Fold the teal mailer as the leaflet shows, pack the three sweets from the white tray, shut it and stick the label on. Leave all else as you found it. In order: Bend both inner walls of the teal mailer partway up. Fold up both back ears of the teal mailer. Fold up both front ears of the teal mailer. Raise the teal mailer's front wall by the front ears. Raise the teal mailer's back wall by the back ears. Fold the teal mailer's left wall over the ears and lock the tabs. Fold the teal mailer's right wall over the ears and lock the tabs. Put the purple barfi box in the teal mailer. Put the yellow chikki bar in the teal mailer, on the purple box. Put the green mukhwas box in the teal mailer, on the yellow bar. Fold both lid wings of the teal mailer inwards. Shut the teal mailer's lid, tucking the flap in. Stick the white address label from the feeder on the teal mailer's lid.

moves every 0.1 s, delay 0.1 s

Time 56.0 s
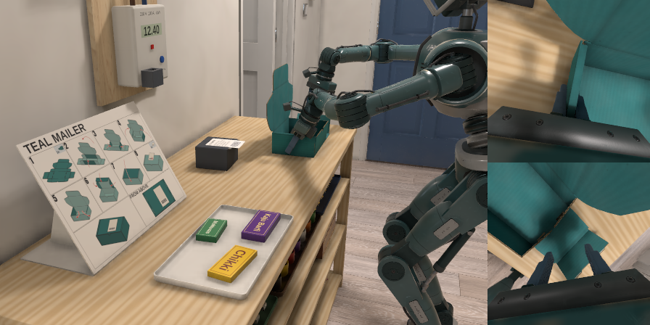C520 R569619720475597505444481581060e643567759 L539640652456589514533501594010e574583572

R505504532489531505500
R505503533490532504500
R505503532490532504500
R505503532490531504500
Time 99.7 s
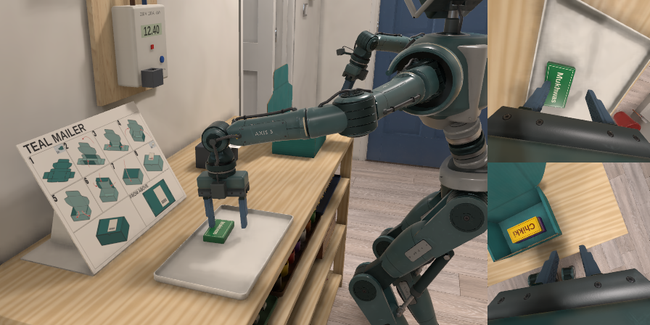C520 R593600700470594517549500587040e672559731 L493636505510600498597490478068e560566497

L491496502501500505500
L482501505502500510500
L485507504502500508500
L494510502
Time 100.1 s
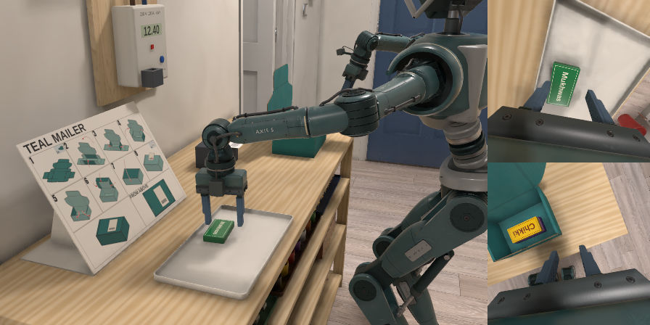C520 R593600700470594517549500587040e672559731 L488635506501600499597499478068e560566497

L499512501
L500512500
hold
hold
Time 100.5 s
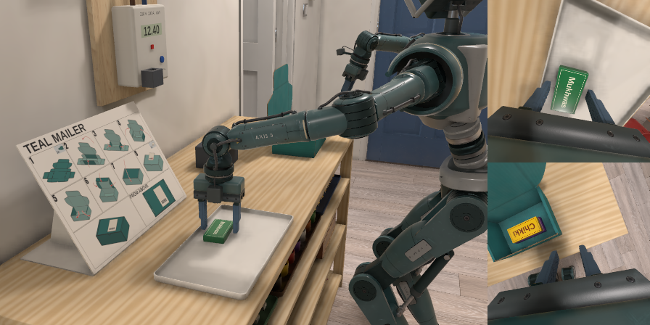C520 R593600700470594517549500587040e672559731 L488640506500600500597500477068e559568498

L500500500
hold
L500500500500500500477
L498501500
L497501501
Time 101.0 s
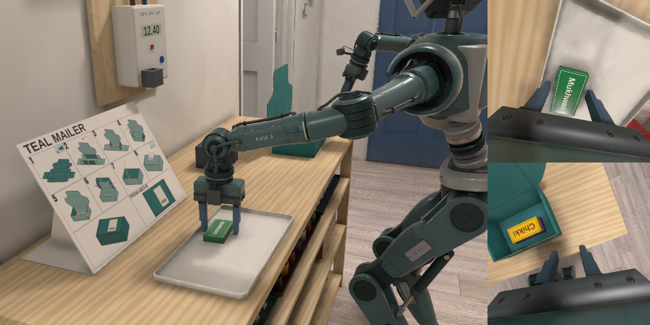C520 R593600700470594517549500587040e672559731 L487640506500600500597500478057e559568498

L497501502
L499498501
L499487500
L500473500
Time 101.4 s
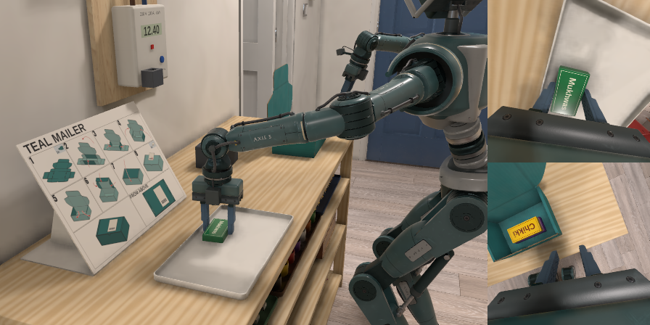C520 R593600700470594517549500587040e672559731 L487638506500600500597500477050e559568498

L501463503
L503460506
L507465515500501500500
L512474526
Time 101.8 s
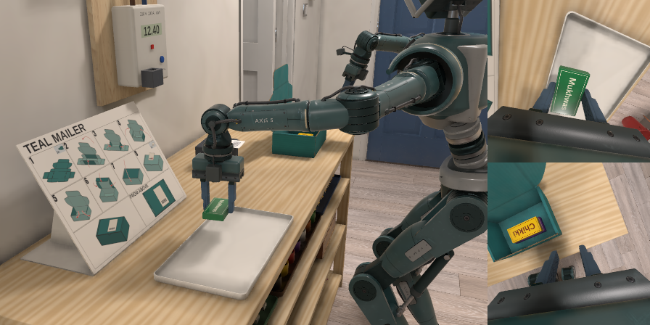C520 R593600700470594517549500587040e672559731 L487625508500600500597500477050e561565497

L518484538
L522490547
L524493551500501500500
L525495553
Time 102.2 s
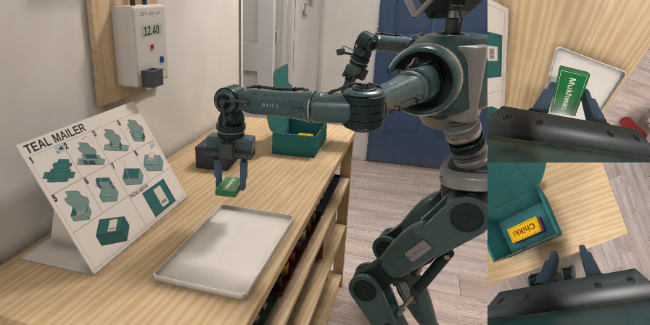C520 R593600700470594517549500587040e672559731 L495618525499600499597500477050e563563494

L525495554501501499500
L525495554501501499500
L525495553501501499500e488502511
L526495553501501500500e486502514
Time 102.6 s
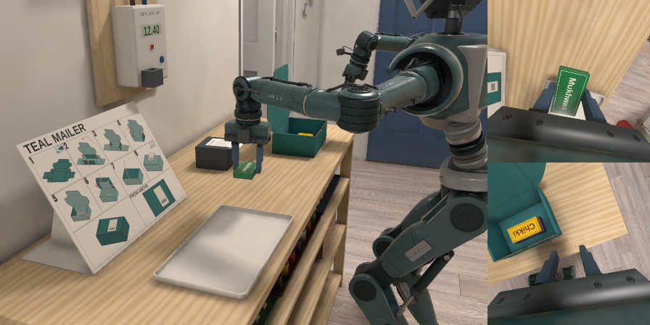C520 R593600700470594517549500587040e672559731 L507616549500600499597500475050e559564498

L525495552501501500500e483503518
L525495553
L525495553500501499500
L525495553
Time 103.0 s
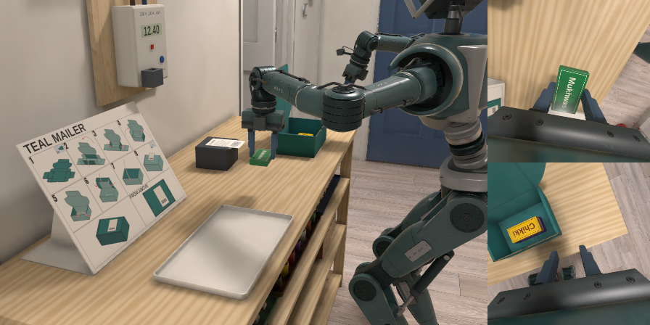C520 R593600700470594517549500587040e672559731 L517614572500600500596500474050e552566506

L525495552501501500500
L525494552501502500500
L525494552e480503540
L525495553e481501544
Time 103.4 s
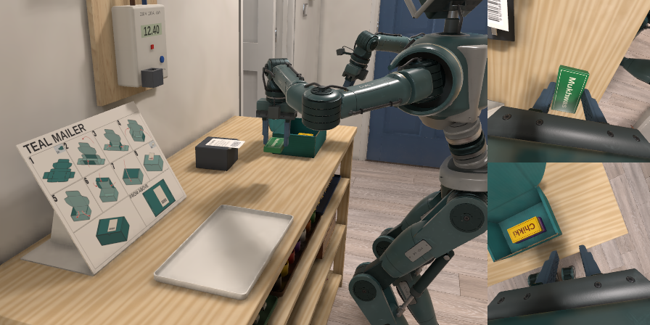C520 R593600700470594517549500587040e672559731 L527612593500600500596500472050e543568522

L525496553
L523497553501501500500
L522499553
L521500554500502499500
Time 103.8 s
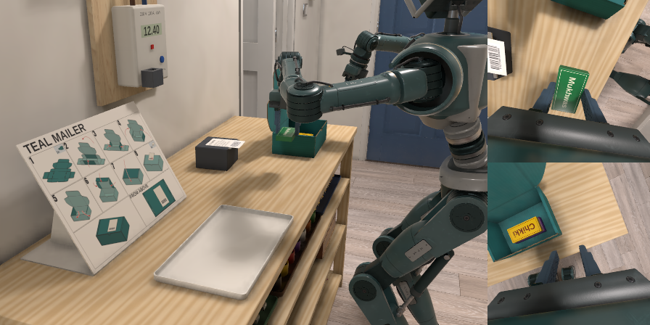C520 R593600700470594517549500587040e672559731 L536611616500600500596500471050e537570543

L520502554
L519503554
L517505554501501501500
L516505555e509498552
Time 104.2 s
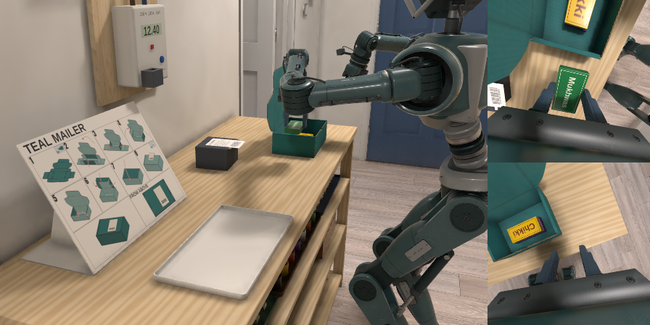C520 R593600700470594517549500587040e672559731 L543611635500600499595499470050e536571560

L516506556501501500500e513496552
L515507555501501500500
L515507555501502500500
L514507553
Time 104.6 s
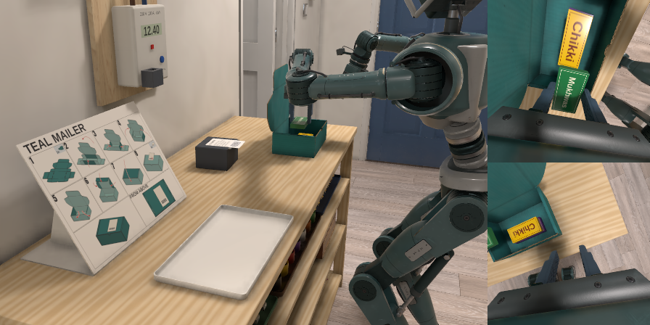C520 R593600700470594517549500587040e672559731 L549614659500600500595500468050e542570583

L513506547
L509505536
L504503519
L501501507500501500500
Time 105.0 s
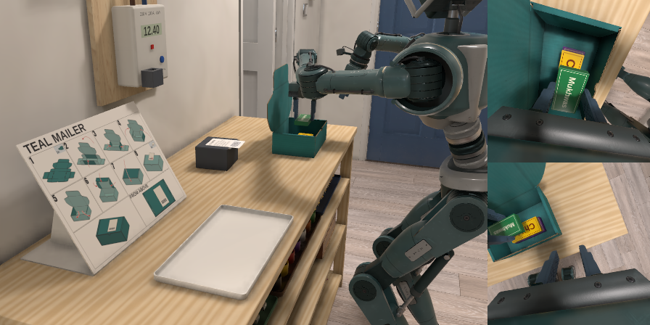C520 R593600700470594517549500587040e672559731 L554616677500600500594500467050e553569603

L499500500
L499500499500500500500
hold
L500500500
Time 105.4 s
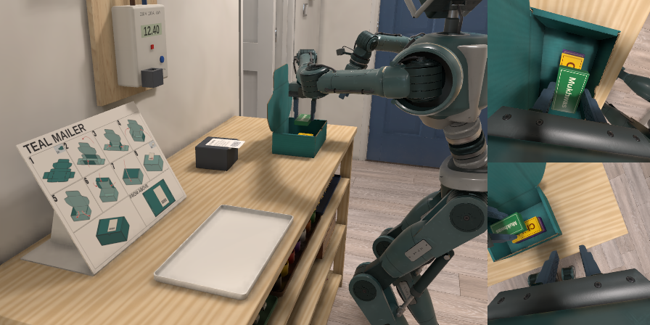C520 R593600700470594517549500587040e672559731 L554617677500600500594500467050e553569603

L500502500
L500512501
L499524501
L499533501
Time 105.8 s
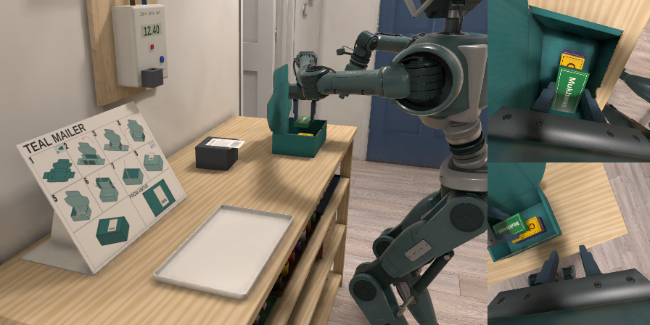C520 R593600700470594517549500587040e672559731 L553622677500600500594500467050e554571603

L500534500
L501527500
L500517500
L500507500
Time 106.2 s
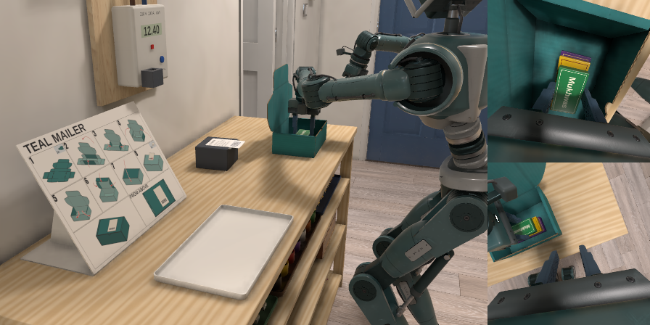C520 R593600700470594517549500587040e672559731 L553632677500600500594500467050e555577603

hold
hold
L499501500
hold
hold
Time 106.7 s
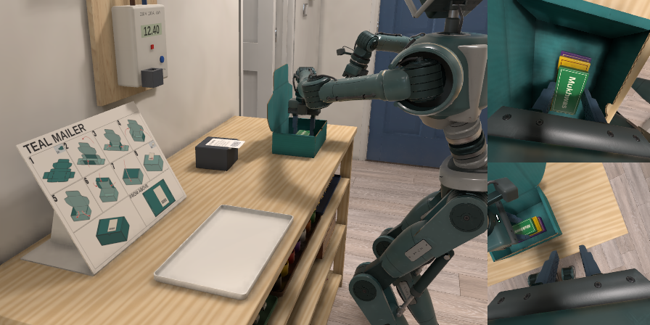C520 R593601700470594517549500587040e672559731 L553632677500600500594500467050e555577603

L500501500
L500500500
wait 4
R499500500500493500500 L500500500500500500517
R499500500500486500500 L500498500
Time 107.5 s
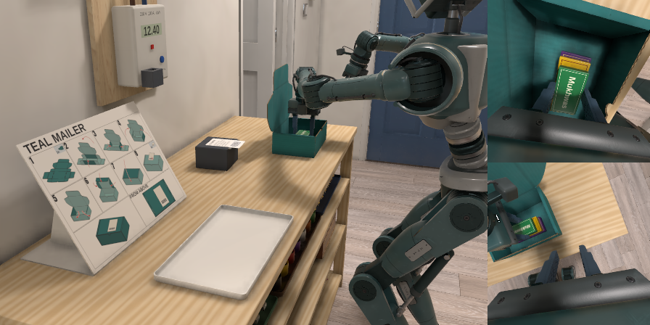C520 R593600700470594516546500589040e673559731 L553632677500600500594500467054e555577603

R499500500500482500500 L501489500
R499500500500482500500 L501477499
R499500500500482500500 L501464498
R499500500500482500500 L501457496
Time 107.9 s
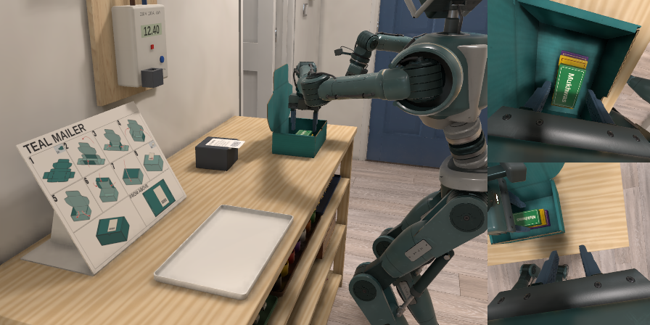C520 R593600700467594508522500598040e676560731 L554623677500600500594500467067e554573603

R499500500500482500500 L498460487501498500500
R499500500500482500500 L493470474503497499500
R499500500500482500500 L488482460505495499500e471501455
R499500500500482500500 L486489451506494498500e470505444
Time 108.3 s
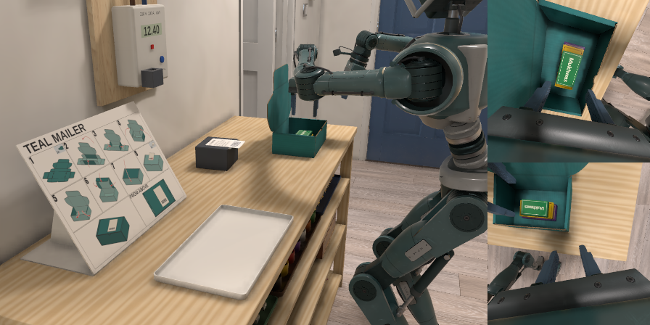C520 R592600700466594499496500600040e679560730 L551610667500600505596501471067e546569592

R500500500500482500500 L485493447506494498500e474506439
R500499500500482500500 L485494446506493498500
R500499500500482500500 L485494445506493498500
R499500500500482500500 L485494446506493498500
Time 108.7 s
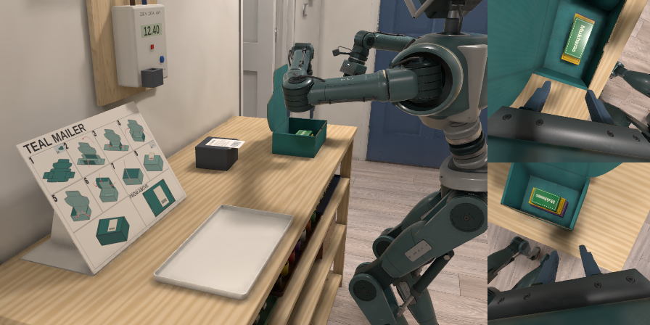C520 R592600700467594491473500596040e680560730 L547607647501599513598502479067e538571572

R500501500500482500500 L484493446506494499500
R500500500500483500500 L484493446506494498500
R500500500500490500500 L484493446506493498500
L484494446506493498500
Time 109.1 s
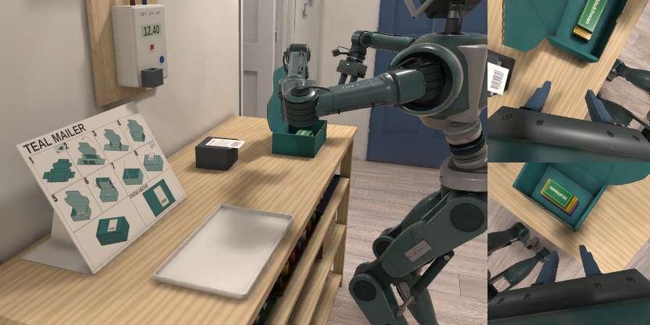C520 R592600700470594483450500586040e680561730 L540604622501597524599501490067e538574538

L484493446506494499500
R500500500500500500500 L485493447506494499500
L487494455505495499500
L489496465504496499500
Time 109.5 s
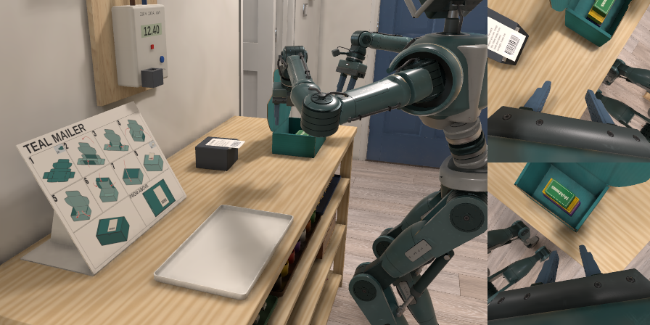C520 R592600700470594483449500586040e680561730 L535601603500595532600501498067e545572518

L494497481
L498499493
hold
L500501500500499500500
L500500500
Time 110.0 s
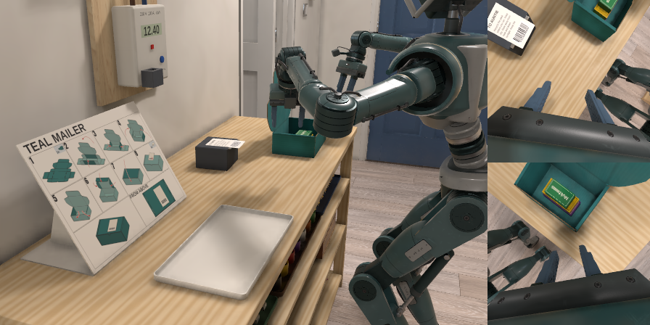C520 R592600700470594483450500586040e680561730 L533600596500594534600500500067e551570508

hold
hold
hold
B500499501
B499495503
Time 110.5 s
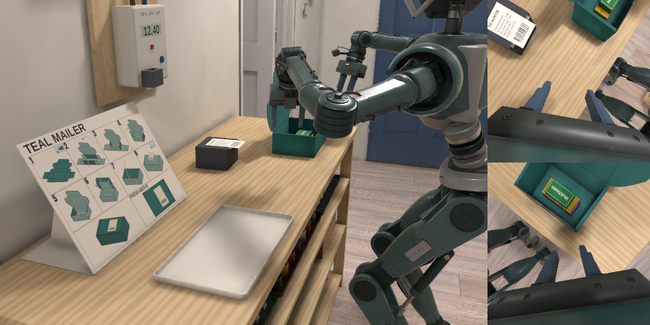C520 R592600700470594483449500586040e679561730 L533600596499594534600500501067e551570508

B498488507
B496481510
B495476513
B494472516
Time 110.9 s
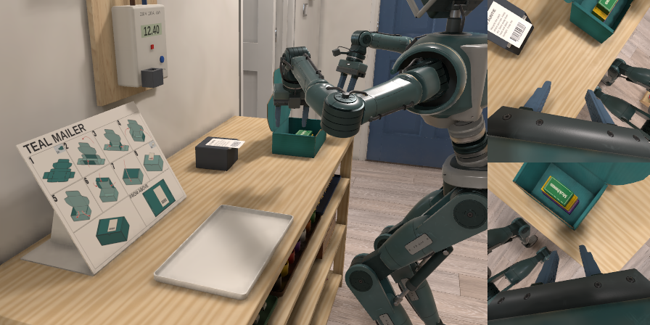C520 R594600704471594482447500585040e680561736 L537600598499594534600500504067e558570511

B494468519
B494465520
B494464521
B493463521
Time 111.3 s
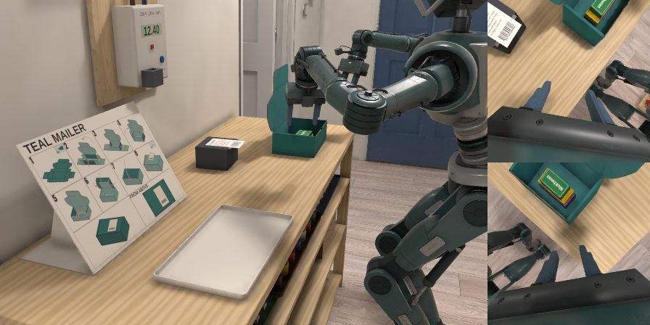C520 R597600712472594480442500582040e682561749 L547600603497594534600500509067e572570516

B493464521
B493465520
B494468519
B495472516
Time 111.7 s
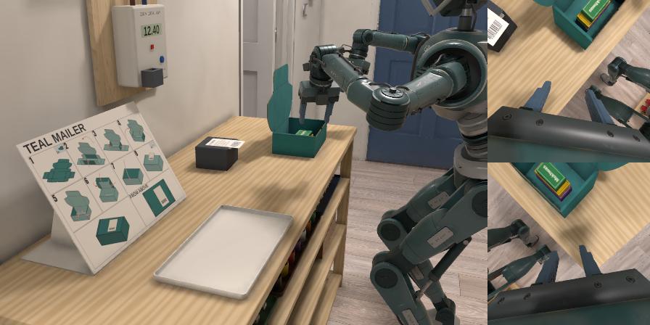C520 R600600720473594479438500578040e682561762 L556600608495594534599500515067e587570523

B496477513
B496482510
B497488507
hold
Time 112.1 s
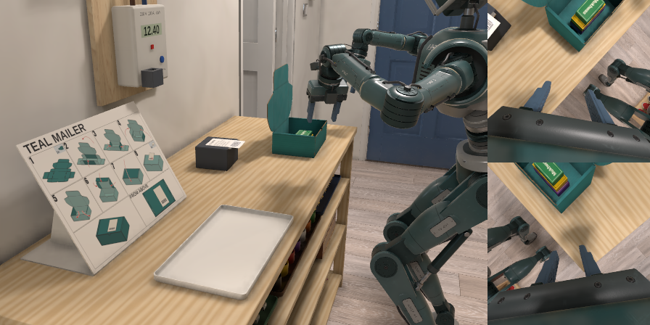C520 R601600724474594478435500576040e682561768 L561600611494594534598500518067e593570527

hold
hold
hold
hold
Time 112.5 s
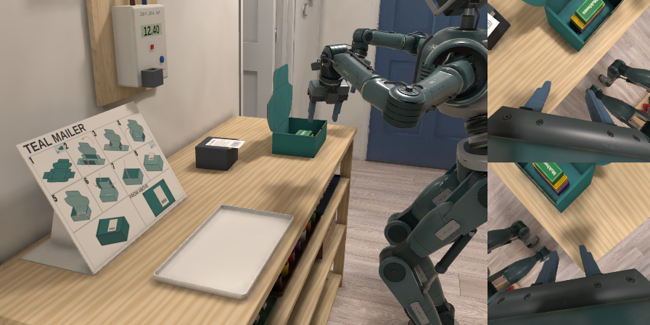C520 R601600724474594478435500576040e682561769 L561600611494594534598500518067e595570527

hold
hold
R487498497500494501500 L492498511500506501500
R472496495500488501500 L483496522501512501500
R460495493500484501500 L474495531501516501500
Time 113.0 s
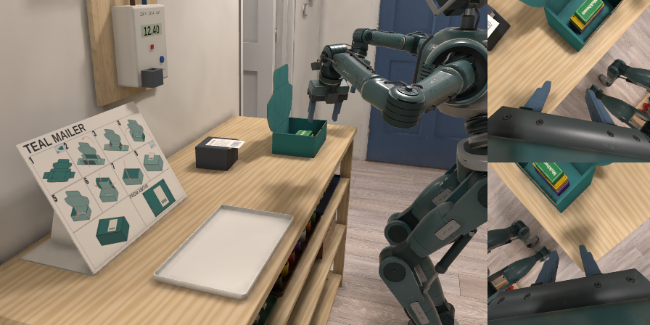C520 R598600723474594476431499572040e676561768 L559599614494594534599501513067e590571532

R458493492500482502500 L472494533501518501500
R456492491500480503500 L472492535502519502500
R456493493500480503500 L472493535502519502500
R458492497498483503500 L470493530503517501500
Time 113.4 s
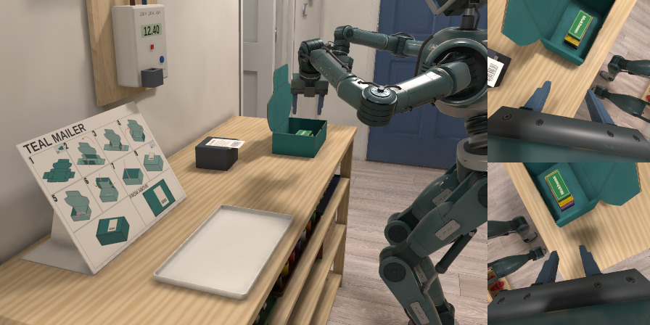C520 R580597720479593470414497552040e657562764 L548597627503593537599502487067e579573549

R461490503495486503500 L469491523506515500500
R467488513490490503500e476498488 L466488510510510497500
R471487521486494503500 L464487500512506494500
R473490523485497503500 L464490499513503493500
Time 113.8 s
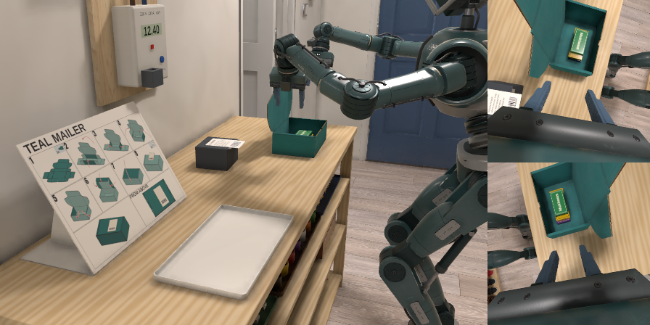C520 R565592723482588457406498535040e646562758 L534592635513588545595502468067e574571561

R472496518487499503500 L467496505512501493500
R472503511490500502500 L472504511509500495500
R474507504493500501500 L478508514506499497500
R484507500 L488507510503499498500
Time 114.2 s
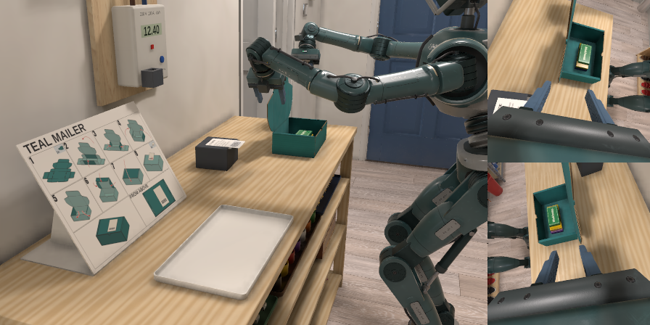C520 R554591729481579441406502533040e636563751 L521591637522579557594499466067e571570572

R493503500
R499500501500501501500
hold
hold
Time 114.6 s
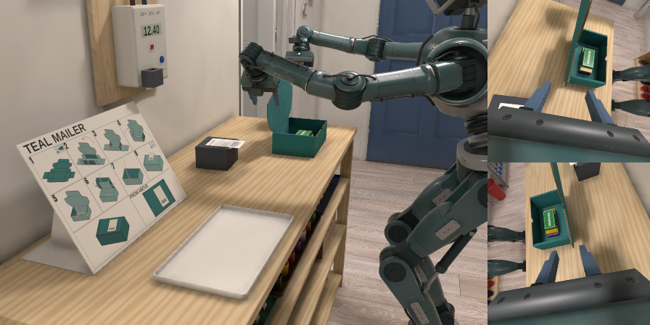C520 R551592729481578440406502533040e634563749 L519592639522577559594498467067e571569574

L499500500
hold
R500499500 L500500500
hold
hold
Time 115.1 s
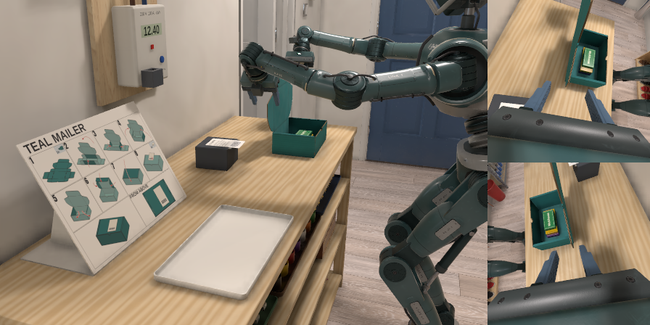C520 R551592729480578440406502533040e634563749 L519592639522578559594498467067e571569574

hold
R498506496500500499486 L501506506500500500460
R495512492 L503512511499500499500
R494518489500499498500 L504517515
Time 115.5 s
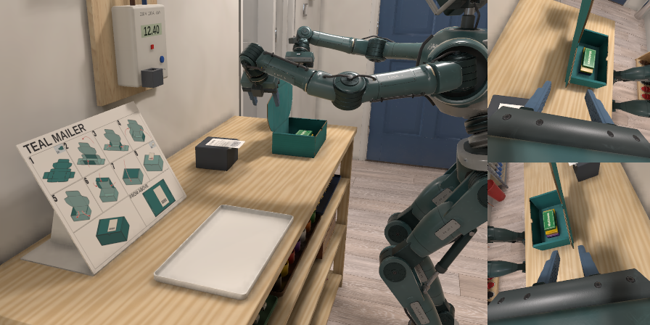C520 R550594728481578440406502533032e634564749 L519594640522578559594498467061e571570574

R494518490 L504517516499499498500
R494517489499500499500 L504517515
R494515491499500499500 L504514513
R496509495 L502509508500500499500
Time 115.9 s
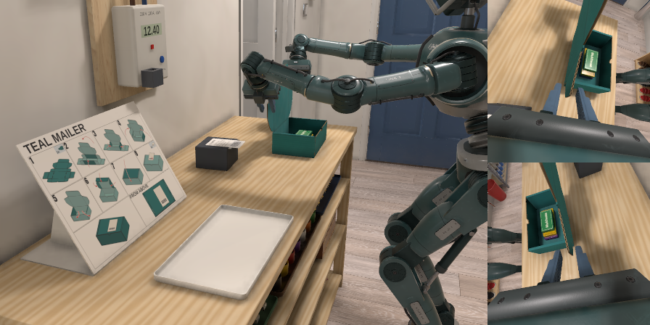C520 R548601724483577439406504533026e631567746 L521601647524578558594495468026e571573578

R499503498
hold
hold
R500500500500500500474 L500500500500500500474
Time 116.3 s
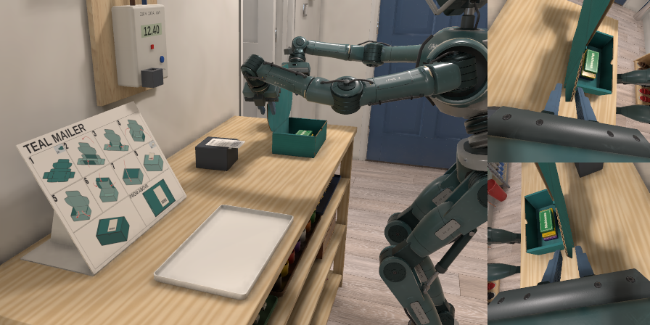C520 R547602723483578439405505532026e630568745 L521602648524578558594495467027e571574580

hold
hold
hold
hold
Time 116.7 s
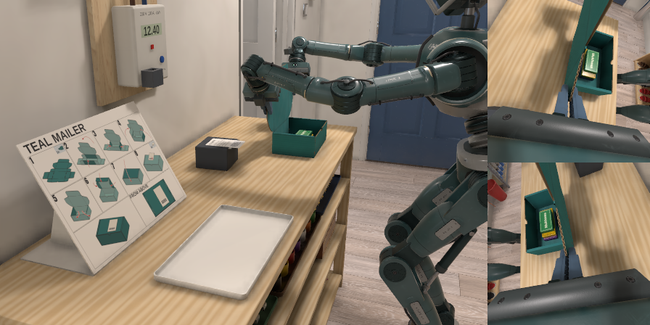C520 R547602723483578439405505532003e630568745 L521602648524578558594495467003e571574580

hold
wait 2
R500500500500501500500 L500500499500499500500
R502500499501505501500 L502500499500495501500
R505500498501510502500e522503520 L505500498501490503500e504509472
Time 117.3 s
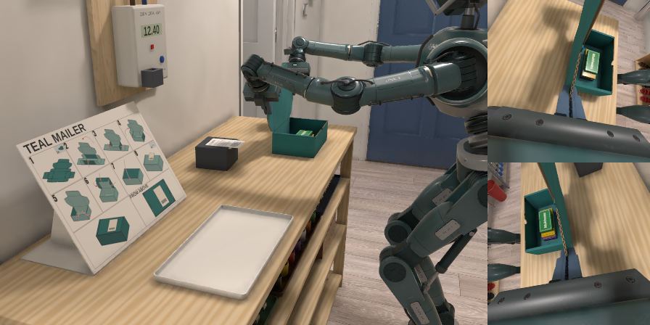C520 R547602723481578440406504535002e632568746 L521602648522578559595495470002e572575578

R509500496502514504500 L509500497501485504500
R512501495502518505500 L512500496502481505500
R514502492502524506500 L516500497503476506500
R516503490502530507500 L518501498504471506500
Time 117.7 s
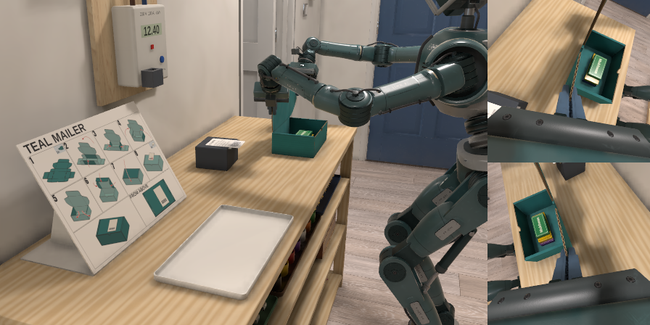C520 R551602721465578448416498554002e642570755 L525603647504578563600502491002e575579565

R516504488501532507500 L520501500505468506500
R515505487500533507500 L520502502506468505500
R513505485498533507500e519513505 L520502504506468504500
R510505484497534506500e504530495 L519502508507466502500
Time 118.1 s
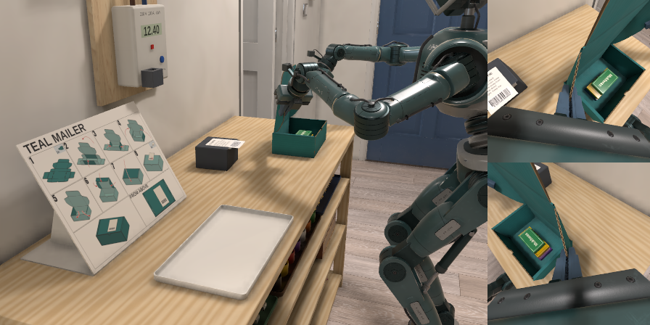C520 R558604715434571475455490589002e660572764 L534604647463571559590511543002e583584548

R507505483496536505500e490536488 L518503510507465501500
R503504483495537505500 L516503513508464500500
R501503482494538505500 L514503515509464500500
R499503483494537506500 L512503516509465500500
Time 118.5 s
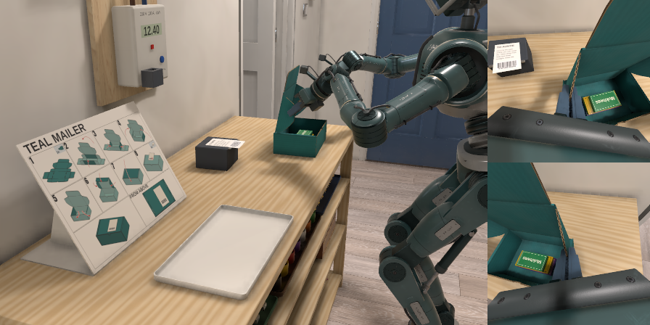C520 R561605708425565509507495600002e653585757 L540605651434565538555506583002e582593559

R499504484495533508500 L511504515510469502500
R501506487498523511500 L511506511510477506500
R504509490501514514500 L511509506509486510500
R506512493503507516500 L511512502509494513500e510515498
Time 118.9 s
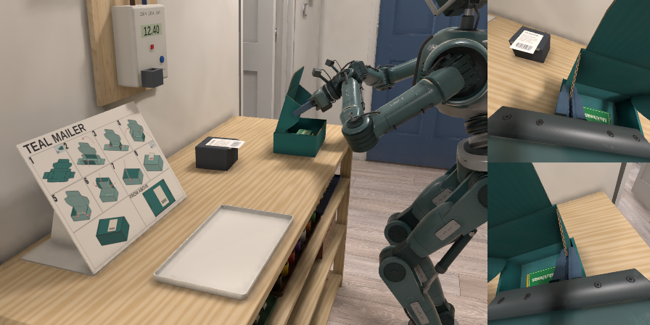C520 R561608703422554534542504591002e643594746 L544607655417553519522498598003e583601574

R507514495505503517500 L511514500508498515500e511514490
R507515496507500517500 L510516499507501517500e513513486
R507515498508498516500 L509516498506503517500
R506514499509496514500 L507515497503505516500
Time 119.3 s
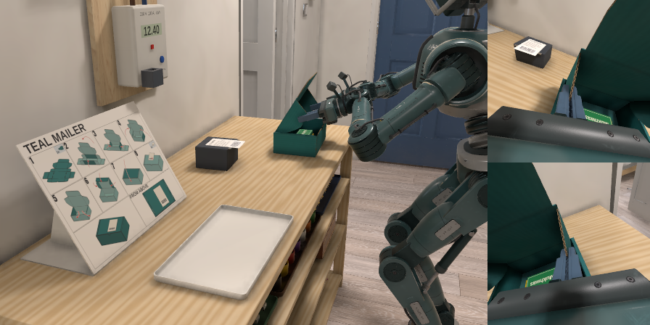C520 R564613701412529538542507590002e649601746 L548613654407529523522494597003e588606569

R505513501509495511500e513504505 L506514497501506514500
R503510501508495508500 L504511498500506511500
R502507501506496505500 L503509499500505507500
R500504500503498502500 L502506500500503503500
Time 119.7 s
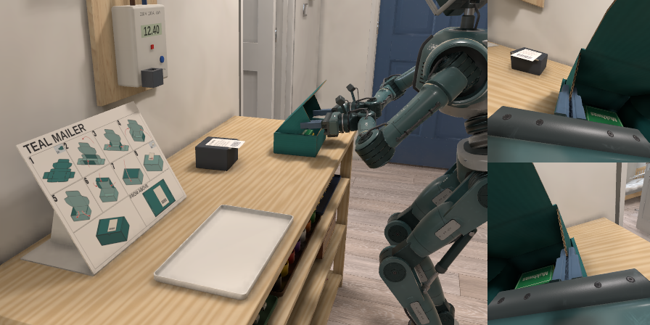C520 R566617702407514535536504593002e654602747 L549616653405513528528497596003e590608564

L501504501
hold
hold
L501503501500501499540
L501503501500501499540
